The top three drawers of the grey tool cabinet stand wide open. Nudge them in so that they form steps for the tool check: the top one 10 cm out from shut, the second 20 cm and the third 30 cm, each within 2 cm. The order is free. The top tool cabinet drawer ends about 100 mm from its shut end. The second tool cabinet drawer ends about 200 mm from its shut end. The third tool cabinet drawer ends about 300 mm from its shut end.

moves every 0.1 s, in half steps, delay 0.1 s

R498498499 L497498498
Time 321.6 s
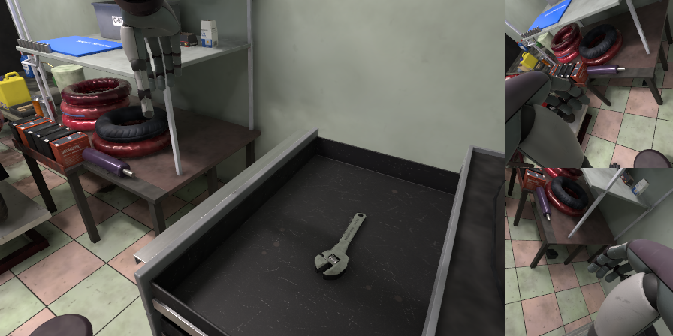C533 R459543372500600500482500598114t515476637i521609641m504609641r487610636l472611618e437494261 L355544385500600500518500402114t515524637i521391641m504391641r487390636l472389618e351500268

R502508507500506500500 L497498498
R510524523500518500500
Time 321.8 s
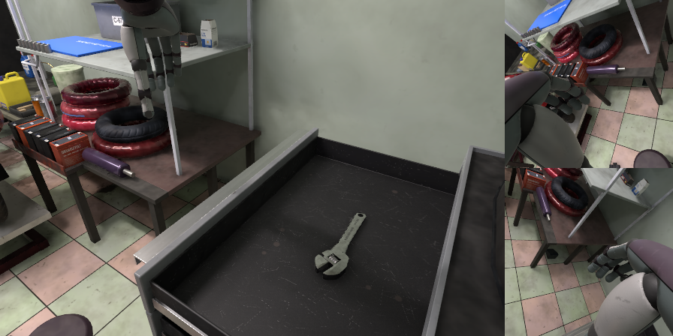C533 R459543372500600500482500598114t515476637i521609641m504609641r487610636l472611618e437494261 L355544385500600500518500402114t515524637i521391641m504391641r487390636l472389618e351500268

R520546543500530500500
R528568562500540500500
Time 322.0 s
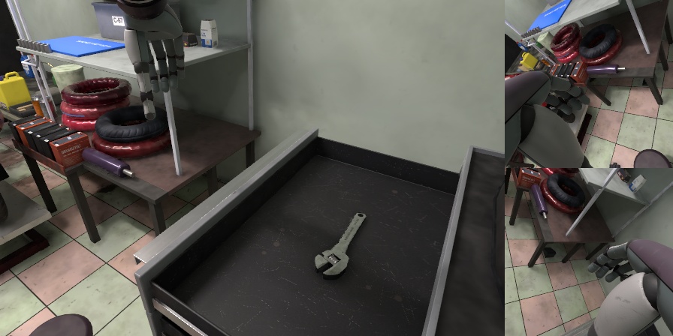C533 R460545374500600500487500599114t515476637i521609641m504609641r487610636l472611618e436494262 L354544385500600500518500402114t515524637i521391641m504391641r487390636l472389618e351500268

R533582576500546500500
R535590585501550498500
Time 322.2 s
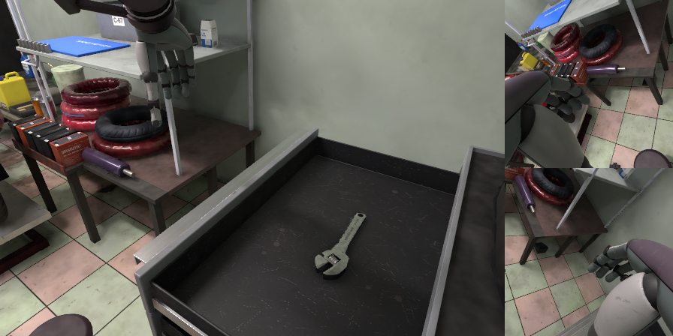C533 R462550379500600499498501600114t515476637i521609641m504609641r487610636l472611618e436494265 L354544385500600500518500402114t515524637i521391641m504391641r487390636l472389618e351500268

R536592588501552498500
R536594591501552498500
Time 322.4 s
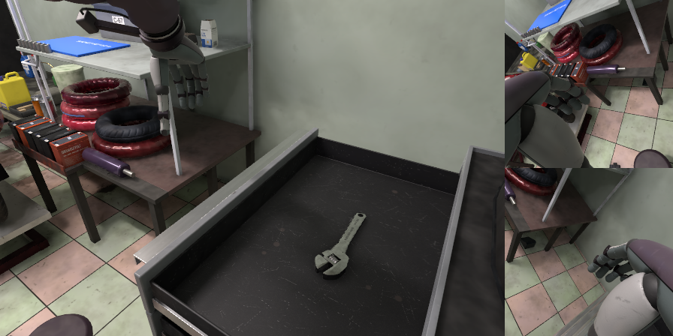C533 R465558386500600499512501599114t515476637i521609641m504609641r487610636l472611618e437494271 L354544385500600500518500402114t515524637i521391641m504391641r487390636l472389618e351500268

R535594592503550500500
R538596592503550500500
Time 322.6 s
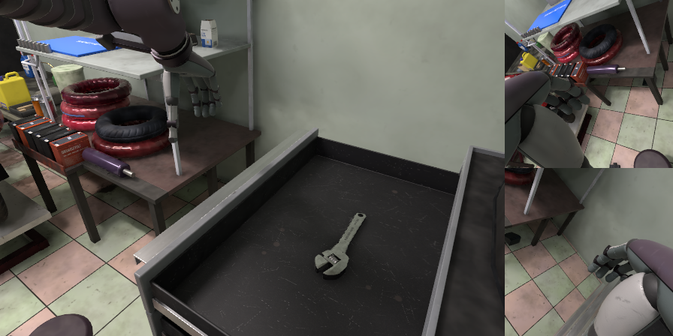C533 R468565394500600499527501596114t515476637i521609641m504609641r487610636l472611618e438495279 L354544385500600500518500402114t515524637i521391641m504391641r487390636l472389618e351500268

R538594592504550498500 L500498497
R539594591502552497500
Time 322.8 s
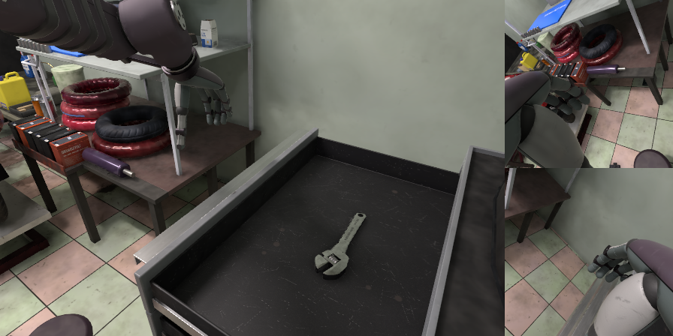C533 R471573401499600499539501592114t515476637i521609641m504609641r487610636l472611618e439497287 L354544385500600500518500402114t515524637i521391641m504391641r487390636l472389618e351500268

R539594591502552497500
R539594591501552498500
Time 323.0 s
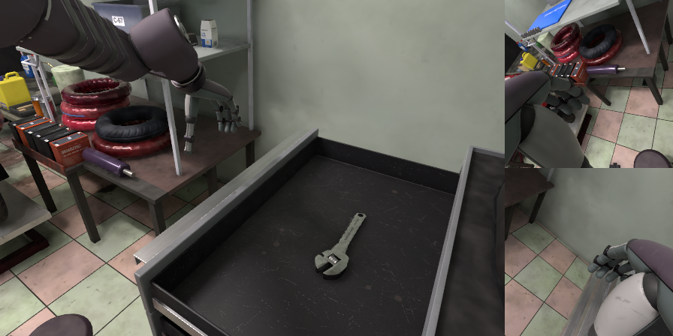C533 R474581409499600499552501585114t515476637i521609641m504609641r487610636l472611618e440500296 L355544385500600500518500402114t515524637i521391641m504391641r487390636l472389618e351500268

R543594589501552498500
R546594588501552498500
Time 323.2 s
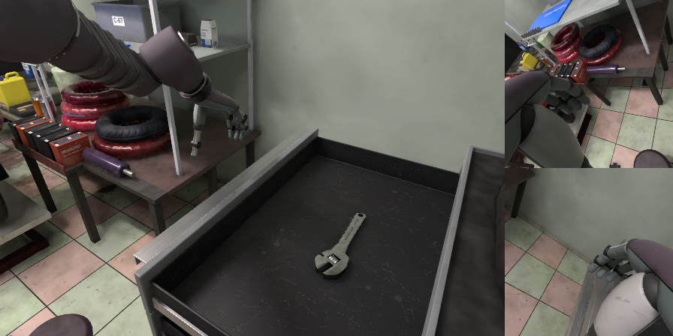C533 R478588416499600499564501577114t515476637i521609641m504609641r487610636l472611618e440504305 L355544385500600500518500402114t515524637i521391641m504391641r487390636l472389618e351500268

R545590583502552497500
R542580573502552497500
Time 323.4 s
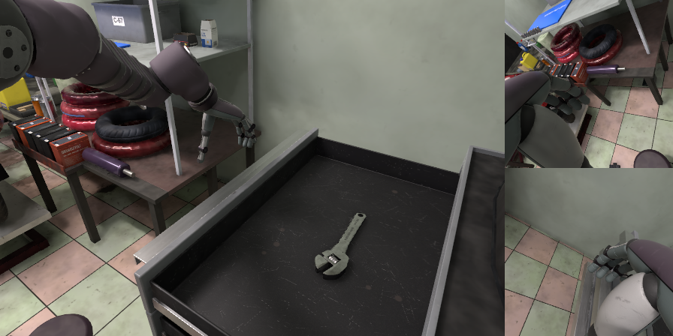C533 R480594421499600499572501570114t515476637i521609641m504609641r487610636l472611618e440510315 L355544385500600500518500402114t515524637i521391641m504391641r487390636l472389618e351500268

R535566560502546497500
R527550544501538498500
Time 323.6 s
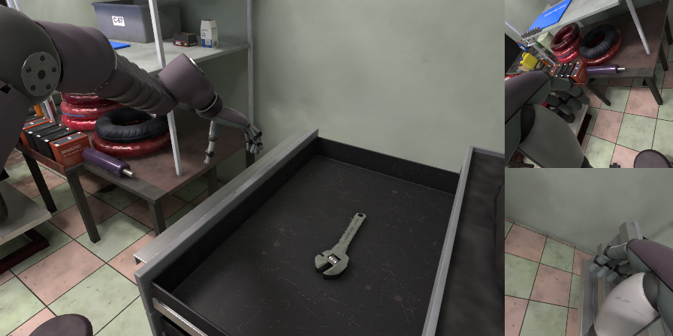C533 R485603429499600500583501556114t515476637i521609641m504609641r487610636l472611618e439517325 L355544385500600500518500402114t515524637i521391641m504391641r487390636l472389618e351500268

R516532528501526498500
R509516515
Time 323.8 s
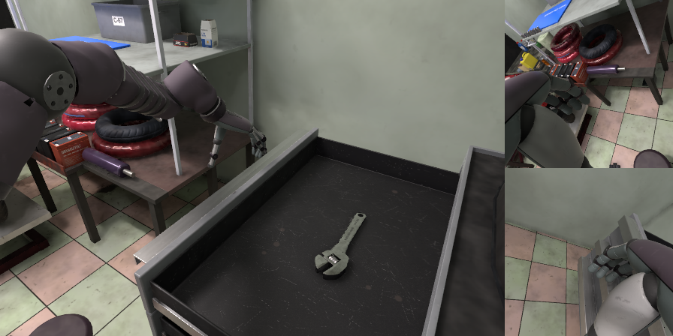C533 R487607433499600500588501547114t515476637i521609641m504609641r487610636l472611618e438524331 L355544385500600500518500402114t515524637i521391641m504391641r487390636l472389618e351500268

hold
hold
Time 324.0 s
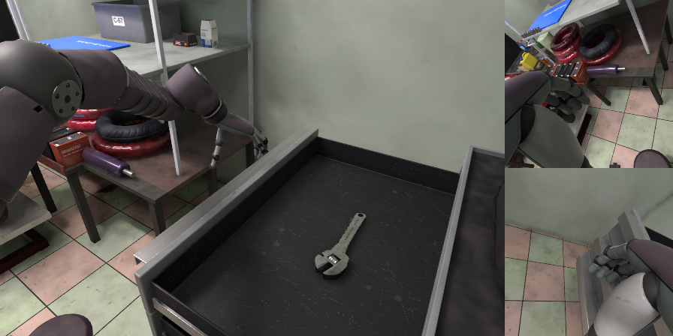C533 R488609434500600500590500544114t515476637i521609641m504609641r487610636l472611618e437527334 L355544385500600500518500402114t515524637i521391641m504391641r487390636l472389618e351500268

hold
hold
hold
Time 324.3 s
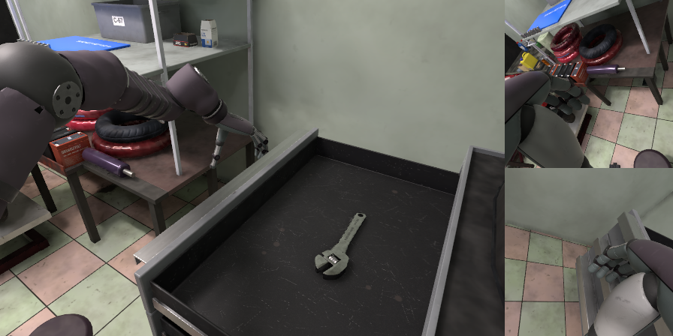C533 R488609434500600500590500543114t515476637i521609641m504609641r487610636l472611618e437527335 L355544385500600500518500402114t515524637i521391641m504391641r487390636l472389618e351500268

hold
R498494496
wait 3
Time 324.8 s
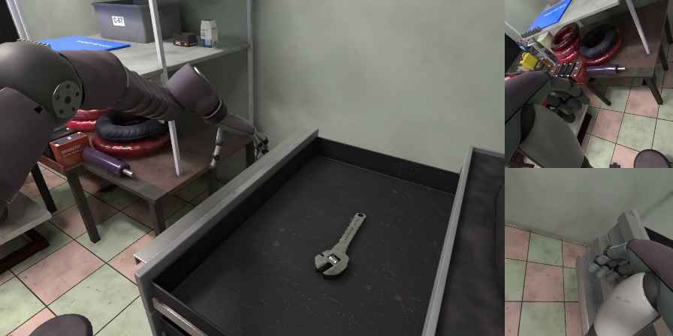C533 R488608434500600500590500543114t515476637i521609641m504609641r487610636l472611618e437527335 L355544385500600500518500402114t515524637i521391641m504391641r487390636l472389618e351500268

R501498496
R513498483
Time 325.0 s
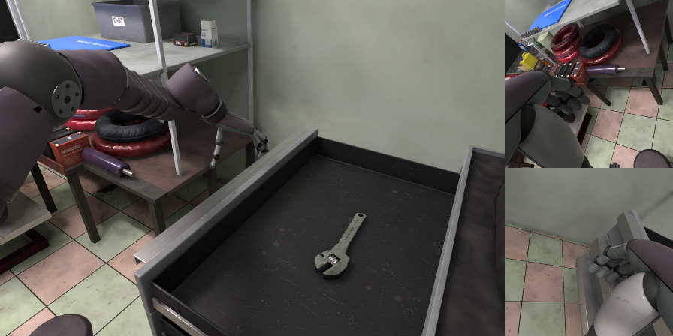C533 R488608434500600500590500543114t515476637i521609641m504609641r487610636l472611618e437527334 L355544385500600500518500402114t515524637i521391641m504391641r487390636l472389618e351500268

R526498470
R541496461
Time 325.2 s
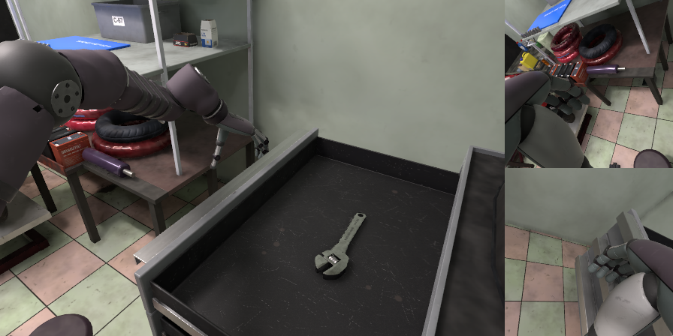C533 R489609433500600500590500543114t515476637i521609641m504609641r487610636l472611618e437527334 L355544385500600500518500402114t515524637i521391641m504391641r487390636l472389618e351500268

R549496457
R562496449
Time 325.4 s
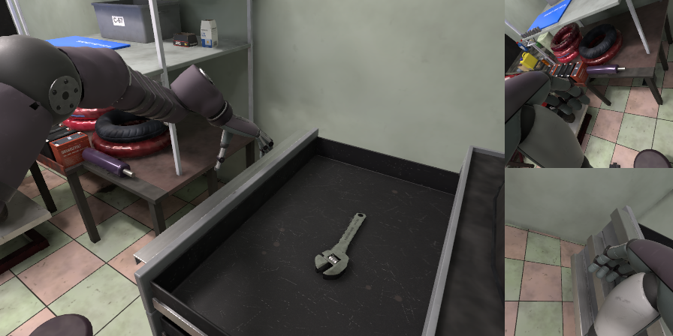C533 R492608430500600500590500544114t515476637i521609641m504609641r487610636l472610619e438525332 L355544385500600500518500402114t515524637i521391641m504391641r487390636l472389618e351500268

R584498436
R601498424
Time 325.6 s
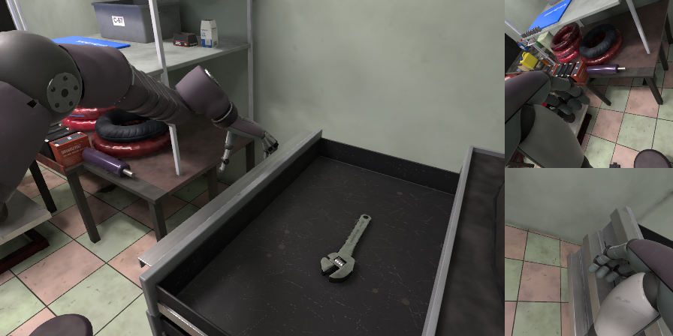C533 R496608428500600500589500545114t515476637i521609641m504609641r487610636l472609619e440524331 L354544385500600500518500402114t515524637i521391641m504391641r487390636l472389618e351500268

R611498419l499503498 L498498496
R613498416l499504498
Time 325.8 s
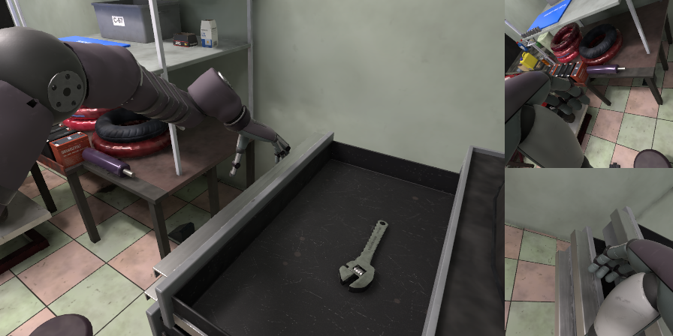C533 R504608422500600500589500545114t515476637i521609641m504609641r487610636l472609619e442523328 L355544385500600500518500402114t515524637i521391641m504391641r487390636l472389618e351500268

R613498416 L497498498
R613496416l499505497e550502465
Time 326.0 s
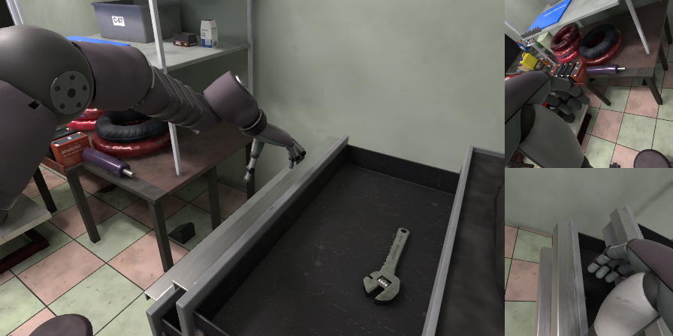C533 R512608416500600500590500545114t515475637i521609641m504609641r487610636l472609620e446522325 L355544385500600500518500402114t515524637i521391641m504391641r487390636l472389618e351500268

R613496416500504500500l499505497e552506465
R615496417l499505497
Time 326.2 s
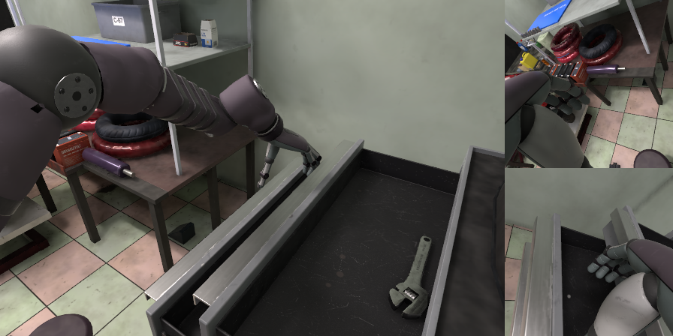C533 R521609410500600500590500544114t515475637i521609641m504609641r487610636l472609619e449522323 L354544385500600500518500402114t515524637i521391641m504391641r487390636l472389618e351500268

R613496416
R610496416l499506496
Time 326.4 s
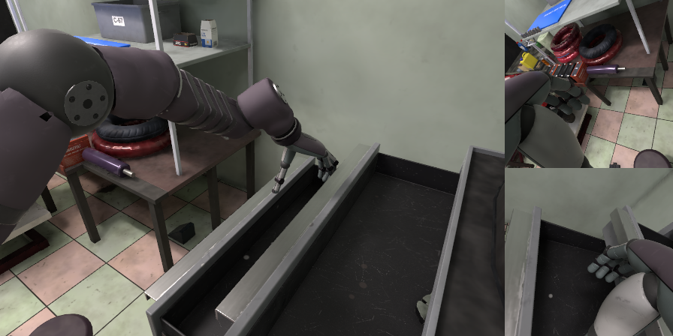C533 R530608404500600500590500544114t515475637i521609641m504609641r487610636l472609619e453522320 L355544385500600500518500402114t515524637i521391641m504391641r487390636l472389618e351500268

R605496422l499506496
R587496433
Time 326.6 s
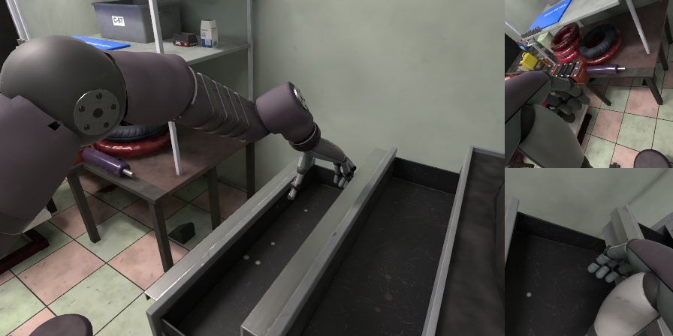C533 R538609398500600500590500544114t515475637i521609641m504609641r487610636l472610619e457523318 L355544385500600500518500402114t515524637i521391641m504391641r487390636l472389618e351500268

R569496447l499507496
R541496466
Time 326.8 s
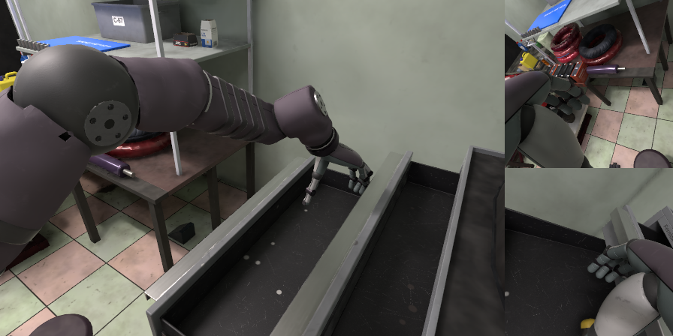C533 R545609393500600500590500544114t515475637i521609641m504609641r487610636l472610619e460525316 L355544385500600500518500402114t515524637i521391641m504391641r487390636l472389618e351500268

hold
R509494492
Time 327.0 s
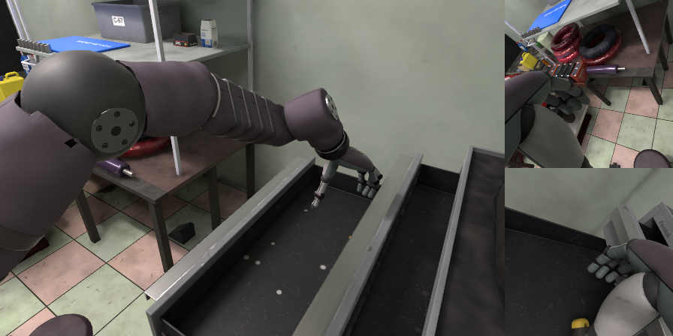C533 R549609391500600500590500543114t515475637i521609641m504609641r487610636l472613617e462526315 L355544385500600500518500402114t515524637i521391641m504391641r487390636l472389618e351500268

R504494495
Rl499503498
Rl499502499
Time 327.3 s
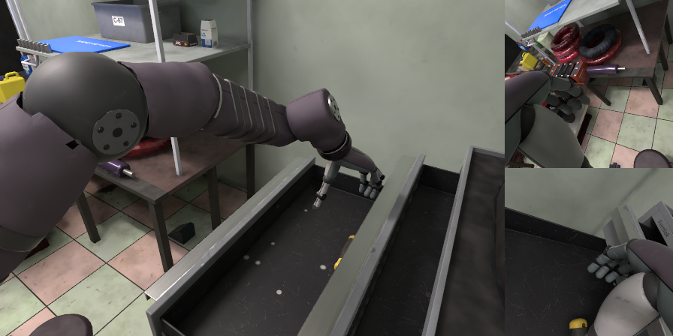C533 R549609390500600500590500543114t515475637i521609641m504609641r487610636l472613617e462526314 L354544385500600500518500402114t515524637i521391641m504391641r487390636l472389618e351500268

R492494504
R473494515
R446494534
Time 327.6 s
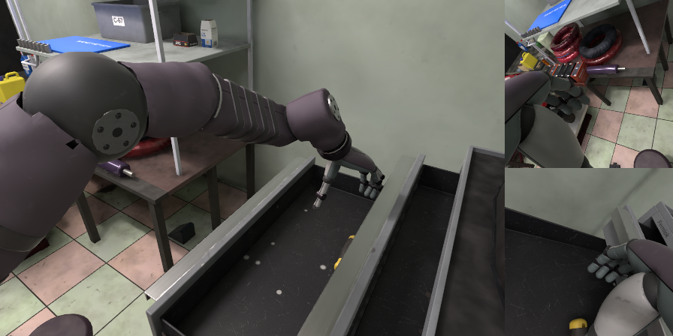C533 R549609391500600500590500543114t515476637i521609641m504609641r487610636l471613617e462526315 L355544385500600500518500402114t515524637i521391641m504391641r487390636l472389618e351500268

R418494553l501499500
R396498569l501497502
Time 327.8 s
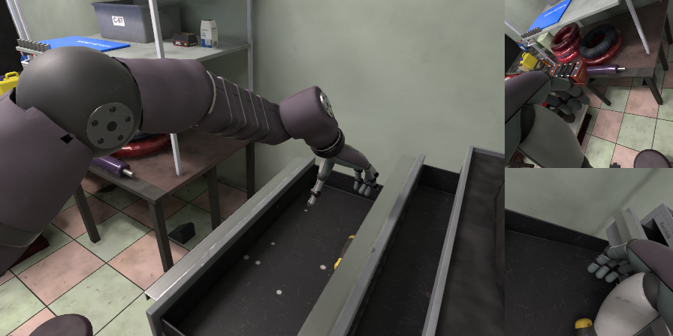C533 R545608393500600500590500543114t515476637i521609641m504609641r487610636l471615616e461525315 L355544385500600500518500402114t515524637i521391641m504391641r487390636l472389618e351500268

R386500579
R379498581l500498501
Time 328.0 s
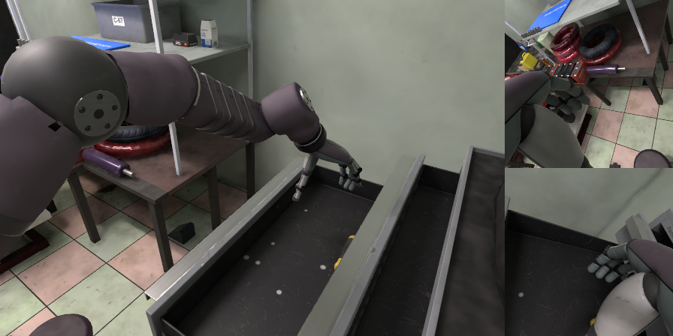C533 R536608399500600500590500543114t515476637i521609641m504609641r487610636l472613617e457523317 L354544385500600500518500402114t515524637i521391641m504391641r487390636l472389618e351500268

R378498583
R376496581e456500534
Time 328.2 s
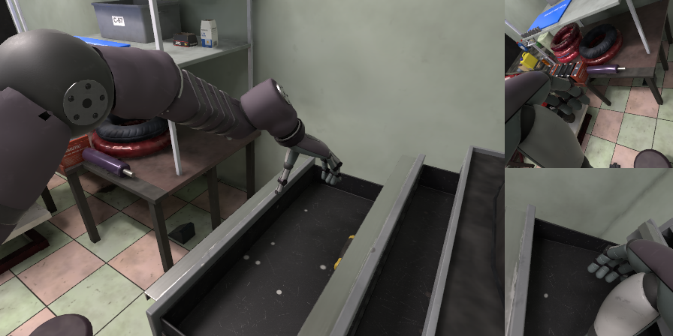C533 R527608406500600500590500543114t515476637i521609641m504609641r487610636l472611618e453522320 L354544385500600500518500402114t515524637i521391641m504391641r487390636l472389618e351500268

R375498583e458506535
R375498583l500499501
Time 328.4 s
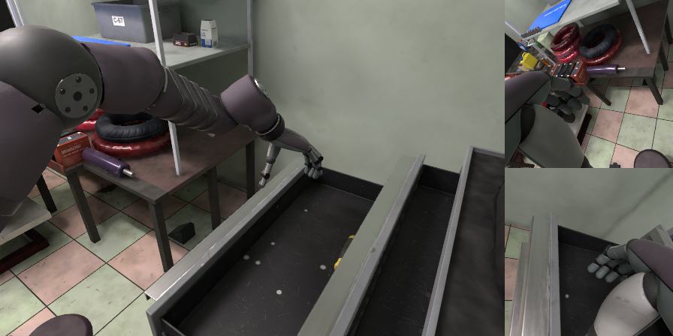C533 R517608413500600500590500543114t515475637i521609641m504609641r487610636l472611618e449522323 L355544385500600500518500402114t515524637i521391641m504391641r487390636l472389618e351500268

R375498583
R380506580l501500500
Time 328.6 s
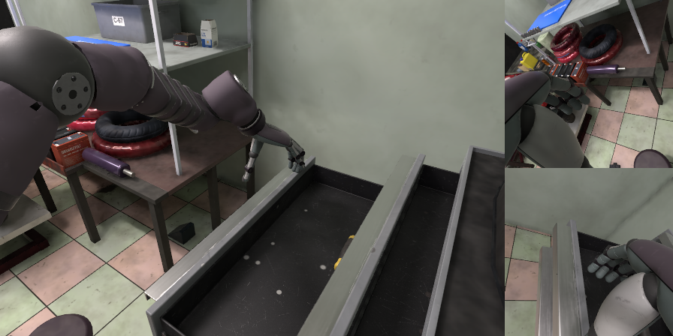C533 R507608419500600500590500543114t515475637i521609641m504609641r487610636l472611618e446522326 L355544385500600500518500402114t515524637i521391641m504391641r487390636l472389618e351500268

R390520574l500501500
R407548562
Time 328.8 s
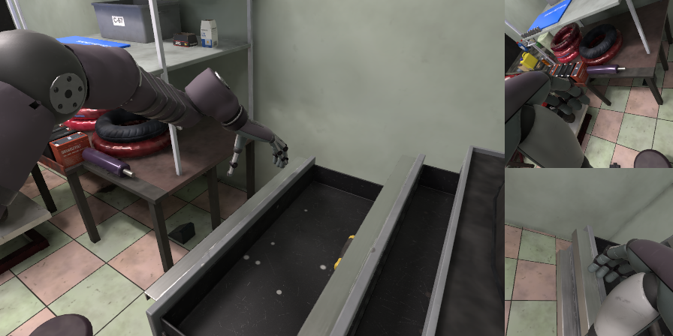C533 R498609426500600500590500543114t515475637i521609641m504609641r487610636l472610619e442524329 L354544385500600500518500402114t515524637i521391641m504391641r487390636l472389618e351500268

R429578546
R458596525
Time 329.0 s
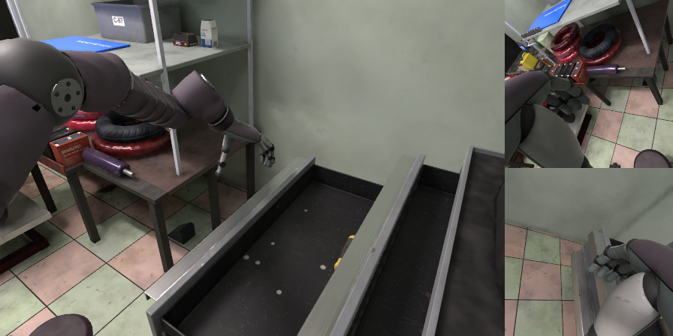C533 R490613431500600500590500543114t515475637i521609641m504609641r487610636l472611618e438526333 L354544385500600500518500402114t515524637i521391641m504391641r487390636l472389618e351500268

R489604504
R514588485
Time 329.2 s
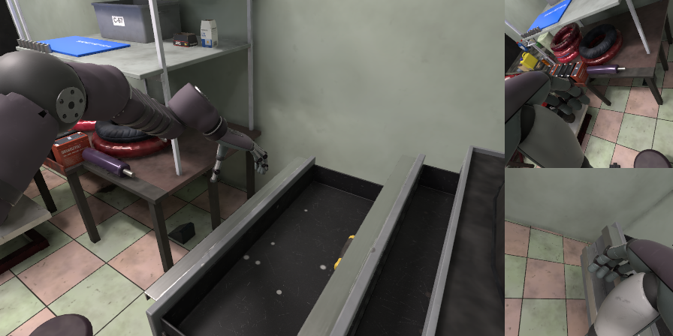C533 R487621433500600499590500543114t515475637i521609641m504609641r487610636l472611618e436530337 L355544385500600500518500402114t515524637i521391641m504391641r487390636l472389618e351500268

R536562470e520518503
R551532461
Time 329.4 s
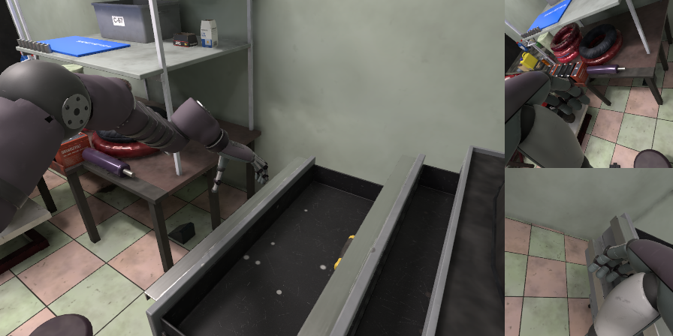C533 R489629432500600499590500543114t515475637i521609641m504609641r487610636l472611618e436533339 L355544385500600500518500402114t515524637i521391641m504391641r487390636l472389618e351500268

R561512454
R576502445l500498501
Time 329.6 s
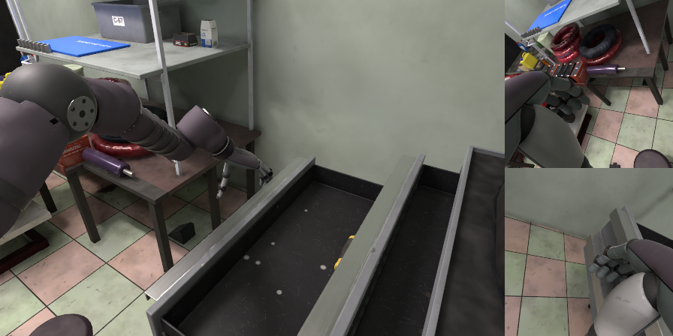C533 R492631430500600500590500544114t515475637i521609641m504609641r487610636l472609619e438534338 L354544385500600500518500402114t515524637i521391641m504391641r487390636l472389618e351500268

R595502429
R610502420
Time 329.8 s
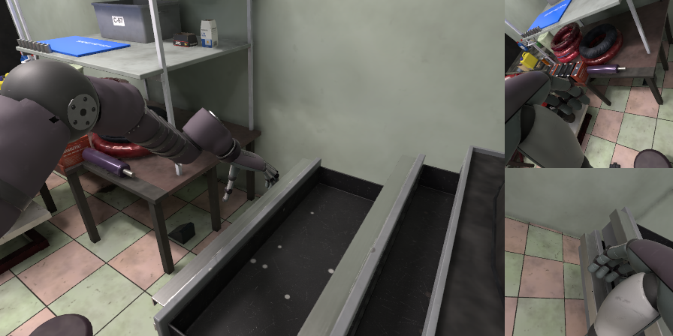C533 R497631426501600500590499544114t515475637i521609641m504609641r487610636l472608620e440533337 L354544385500600500518500402114t515524637i521391641m504391641r487390636l472389618e351500268

R613500416l500502499 L500498497
R616496415
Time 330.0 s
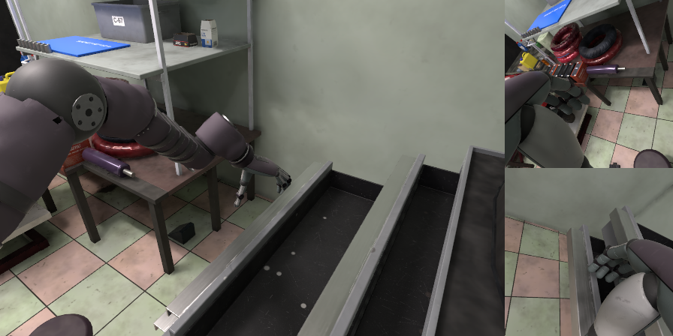C533 R506632421501600500590500544114t515475637i521609641m504609641r487610636l473606620e443532335 L355544385500600500518500402114t515524637i521391641m504391641r487390636l472389618e351500268

R613498416l499504498
R601496424l499504498
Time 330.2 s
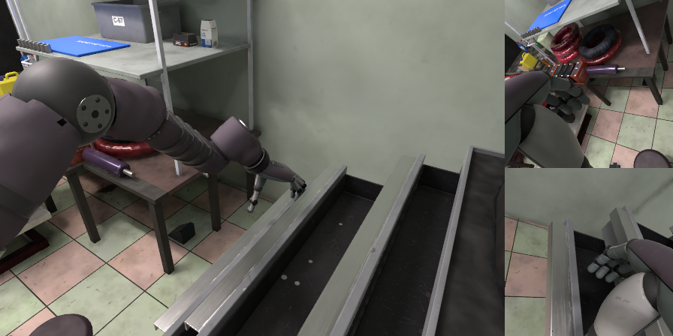C533 R515632415500600500590500544114t515475637i521609641m504609641r487610636l473606620e447531332 L355544385500600500518500402114t515524637i521391641m504391641r487390636l472389618e351500268

R582496437l499505498
R557496456
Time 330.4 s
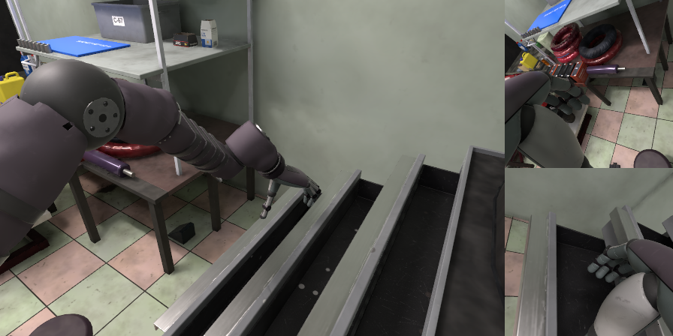C533 R522632409500600500590500544114t515475637i521609641m504609641r487610636l472608620e450531330 L355544385500600500518500402114t515524637i521391641m504391641r487390636l472389618e351500268

R534496473l499504498
R515494487l499505497
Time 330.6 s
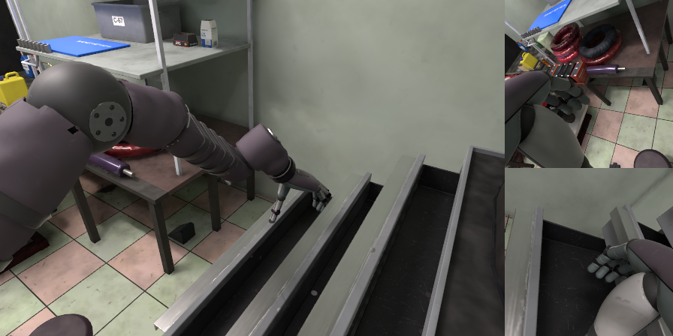C533 R527632406500600500590500543114t515475637i521609641m504609641r487610636l472609619e453531328 L355544385500600500518500402114t515524637i521391641m504391641r487390636l472389618e351500268

hold
L500498497
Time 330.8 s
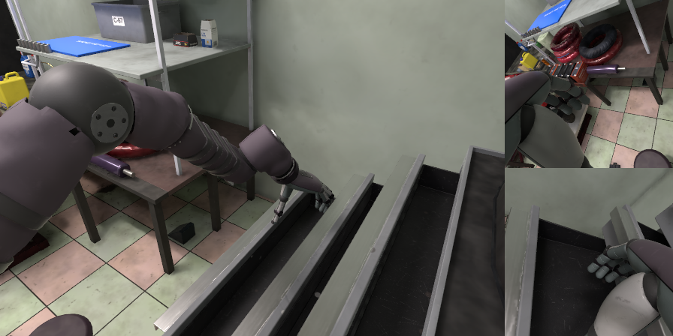C533 R528632405500600500590500543114t515475637i521609641m504609641r487610636l472610619e454531327 L354544385500600500518500402114t515524637i521391641m504391641r487390636l472389618e351500268

hold
R500494497l499504498
R485494509l499503498
R466494522l500502499
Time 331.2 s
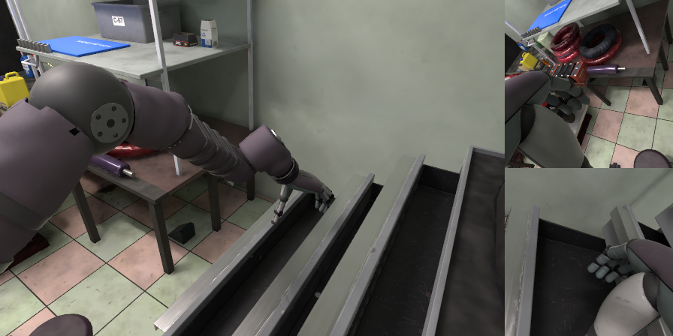C533 R528632405500600500590500543114t515475637i521609641m504609641r487610636l472611618e454531327 L355544385500600500518500402114t515524637i521391641m504391641r487390636l472389618e351500268

R437494542l500500499e477500517
R412498558l500499501
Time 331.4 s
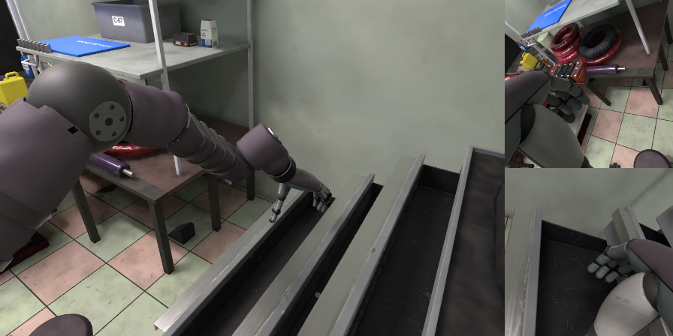C533 R525632407500600500590500543114t515475637i521609641m504609641r487610636l472613617e453531328 L355544385500600500518500402114t515524637i521391641m504391641r487390636l472389618e351500268

R395498571l500498502
R387498574l500497502
